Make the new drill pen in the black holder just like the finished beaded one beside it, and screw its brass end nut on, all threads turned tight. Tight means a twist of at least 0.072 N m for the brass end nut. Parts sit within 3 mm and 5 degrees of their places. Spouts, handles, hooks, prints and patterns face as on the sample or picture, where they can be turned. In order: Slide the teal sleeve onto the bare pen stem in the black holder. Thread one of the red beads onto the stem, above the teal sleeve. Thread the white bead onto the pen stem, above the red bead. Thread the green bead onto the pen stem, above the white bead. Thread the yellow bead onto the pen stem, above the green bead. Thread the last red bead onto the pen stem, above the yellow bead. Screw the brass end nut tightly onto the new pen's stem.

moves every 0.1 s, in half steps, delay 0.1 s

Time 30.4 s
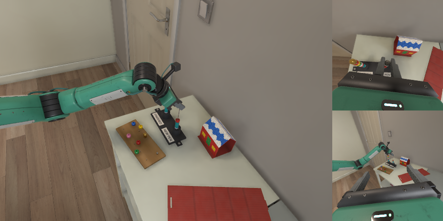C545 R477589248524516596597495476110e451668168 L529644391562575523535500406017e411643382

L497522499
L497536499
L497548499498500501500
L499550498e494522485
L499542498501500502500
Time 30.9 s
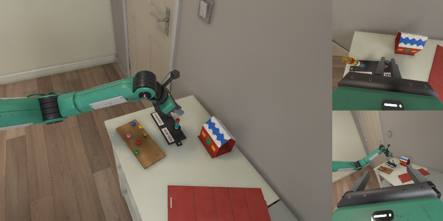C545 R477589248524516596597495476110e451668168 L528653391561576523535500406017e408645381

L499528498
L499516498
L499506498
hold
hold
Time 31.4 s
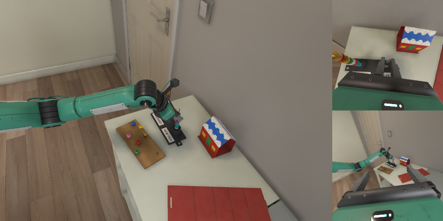C545 R477589248524516596597495476110e451668168 L529660391561576523535500406017e407648379

L497498499500500500513
hold
hold
hold
L494496497
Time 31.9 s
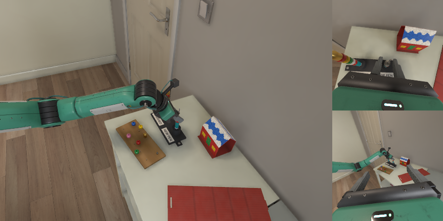C545 R477589248524516596597495476110e451668168 L529660391561576523535500406030e407648379

L483496493
L465496485
L443496473
L429504463
L421516449500502500500
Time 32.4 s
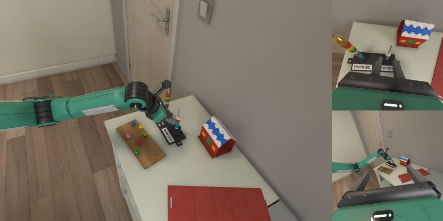C545 R477589248524516596597495477110e451668168 L519660387561576523536500407030e401650381

L422526442500504500500
L422532437499506498500
L422534437501506497500e429528494
L424534438
L432530443500504500500
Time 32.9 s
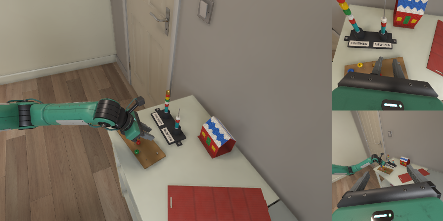C545 R477589248524516596597495476110e451668168 L498668371563575521532500405030e381657383

L442524454500504500500
L457518466
L472512476500502500500
L485506485
L495500494
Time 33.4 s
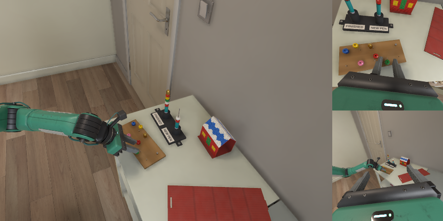C545 R477589248524516596597495476110e451668168 L486673362564574520530500405030e368660382

hold
L497498499
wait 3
L504506500
L510516502
L513522502
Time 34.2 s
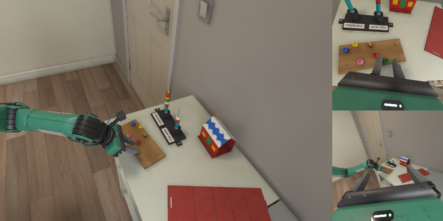C545 R477589248524516596597495476110e451668168 L486674362564574520530500404030e368660381

L510522502
L505520502
L500516500
hold
hold
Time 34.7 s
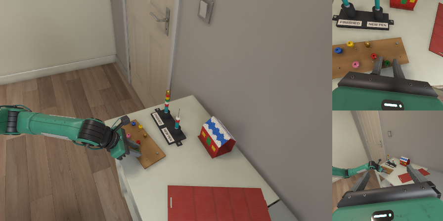C545 R477589248524516596597495476110e451668168 L489680362564574520530500404030e369662380

L499498498
L499498498500500500470
hold
hold
hold
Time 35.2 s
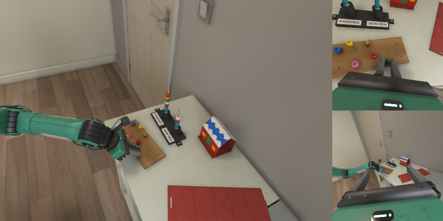C545 R477589248524516596597495476110e451668168 L489680362564574520530500404017e368662380

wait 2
L498486501
L500468500
L506442503
L515420512500498500500
L534414530
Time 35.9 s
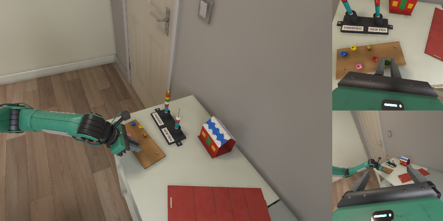C545 R477589248524516596597495476110e451668168 L490671363564574520530500405017e371660381

L552418543500496500500
L564424552
L569430554501496497500
L568434557501494497500
L567438555500494500500
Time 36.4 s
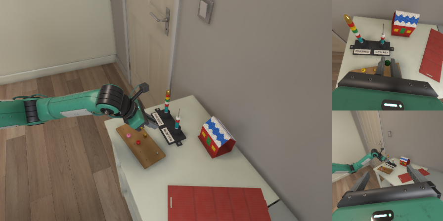C545 R477589248524516596597495476110e451668168 L506652376563574522533500406017e389653385

L560446550500496500500
L548458540
L534472530
L520484517
L510492506
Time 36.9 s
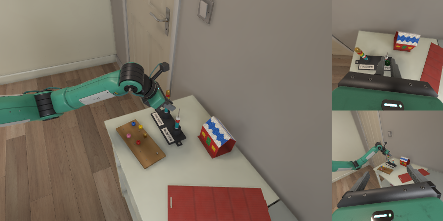C545 R477589248524516596597495476110e451668168 L520641387562575524535500406017e404644385

hold
hold
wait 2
L509498504
L523500508
L530502509
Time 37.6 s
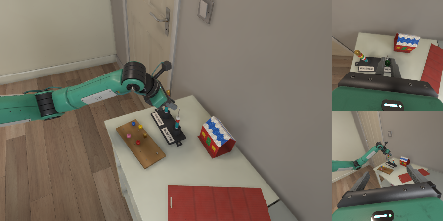C545 R477589248524516596597495476110e451668168 L522641388563574524535500406017e406643384

L529506512
L521506509500500500500
L511510503
L504512500
L500512500
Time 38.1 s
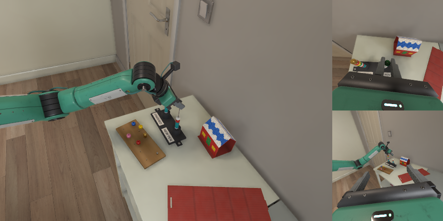C545 R477589248524516596597495476110e451668168 L528643391562575523535500406017e411642383

L497514499
L497518499e502510490
L499528498e501514488
L499538498501500502500e497516490
L499538498
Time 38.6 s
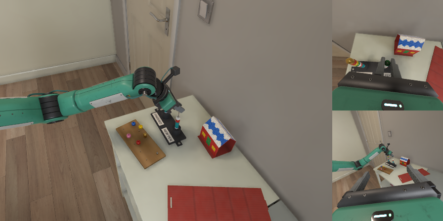C545 R477589248524516596597495476110e450668168 L529648391562575523535500406017e409644381

L499530498
L497520499
L497512499498500501500
L497504499
hold
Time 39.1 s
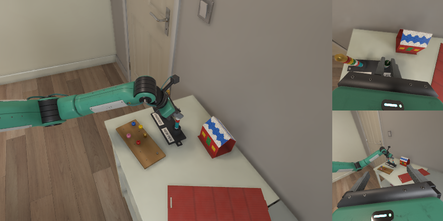C545 R477589248524516596597495476110e451668168 L529656391561576523535500406017e408647380

hold
hold
L499500498500500500513
hold
hold
hold
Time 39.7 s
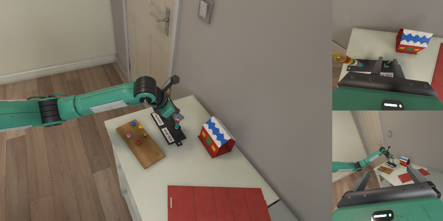C545 R477589248524516596597495476110e451668168 L529657391561576523535500406030e408647380

L496496497
L486494494
L472494490
L449498484502498499500
L425504483
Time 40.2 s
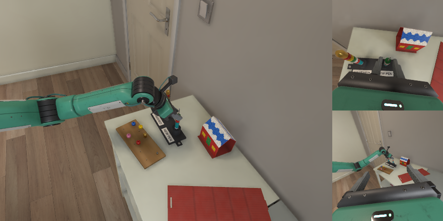C545 R477589248524516596597495476110e451668168 L526656390561576523535500406030e406648381

L410522493501496497500
L405540509501494497500
L405550516501492497500e396522512
L407550517503492496500
L421544512503494496500
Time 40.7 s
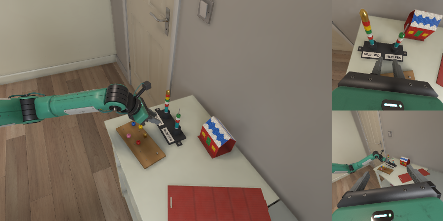C545 R477589248524516596597495477110e451668168 L503664390562574527540500408030e381653386

L433536510501494497500
L454524506
L472512503500498500500
L488504502
hold
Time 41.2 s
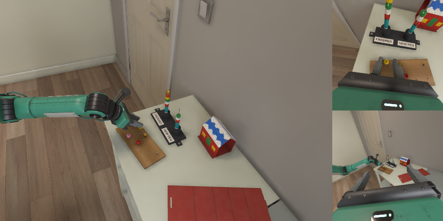C545 R477589248524516596597495476110e451668168 L487673393562572530544500410030e363654387

hold
hold
hold
L498498496
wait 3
L504506500502500499500
L510516502
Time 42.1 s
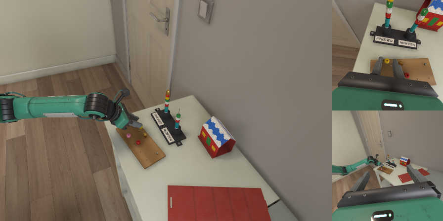C545 R477589248524516596597495476110e451668168 L487673393562572530544500410030e363654387

L512522505
L510524506
L505520502
L502514499
L499506498
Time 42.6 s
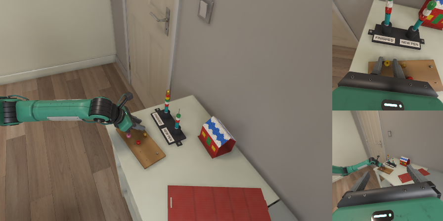C545 R477589248524517596597495476110e451668168 L490680394562572531544500410030e365656385

hold
L499498498
L499498498500500500470
hold
hold
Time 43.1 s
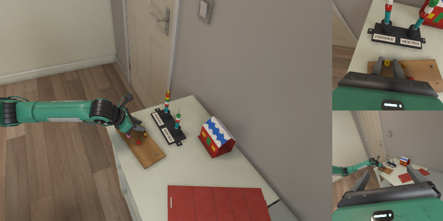C545 R477589248524516596597495476110e451668168 L490680394562572530544500410024e365656385

hold
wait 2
L499486498
L499472498
L503448496
L511430494
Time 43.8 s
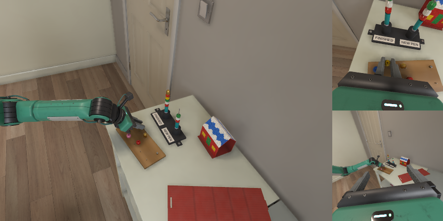C545 R477589248524516596597495476110e451668168 L490678394562572530544500410017e365656386

L528416492500502500500
L545412490500506500500
L559418487500508500500
L569424484499508498500
L572430482499506498500
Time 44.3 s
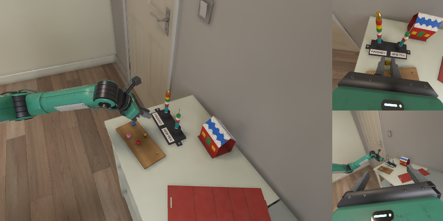C545 R477589248524516596597495476110e451668168 L499657392563572528541500409017e379651389

L570434483502506499500
L562446485502504499500
L552460486500504500500
L534476491
L520486494
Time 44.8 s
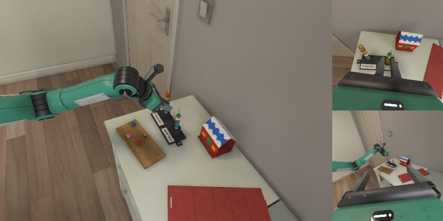C545 R477589248524516596597495476110e451668168 L518642388565572525536500407017e400645386

L508492498
L502496499
hold
hold
hold
L510496502
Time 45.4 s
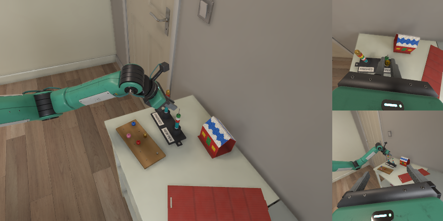C545 R477589248524516596597495476110e451668168 L521641388565572525536500407017e403644385

L522498507
L530502509
L531504511
L523506508
L512510505
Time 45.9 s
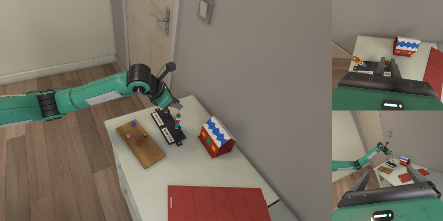C545 R477589248524516596597495476110e451668168 L528642390565572525536500407017e409643383

L503512501500500500500
L499512498
L499516498
L499520498
L497528499
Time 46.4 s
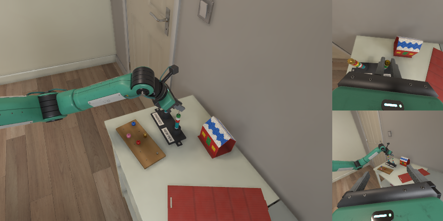C545 R477589248524516596597495476110e451668168 L529646391565572525536500407017e408644382

L497532499
L498526501
L499516498498500501500e503510489
L499506498
hold
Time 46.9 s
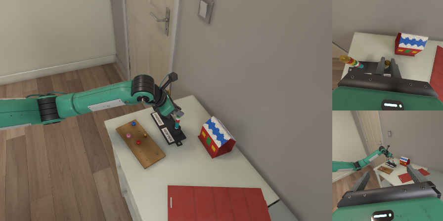C545 R477589248524516596597495476110e450668168 L529653391564573524535499407017e407647381

hold
L497500499500500500513
hold
hold
L499496498
